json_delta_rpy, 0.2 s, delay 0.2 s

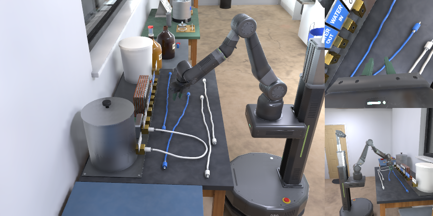R 602 7 103, 20 -28 -94, -82 -57 0, 31. Base. Camera 562 1605 1020, 7 -85 -53, -100 -6 -3

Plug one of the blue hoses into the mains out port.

{"arm": {"position": {"x": -16.6, "y": -38.8, "z": -2.0}, "rotation": {"roll": -0.3, "pitch": 0.0, "yaw": -7.9}}}
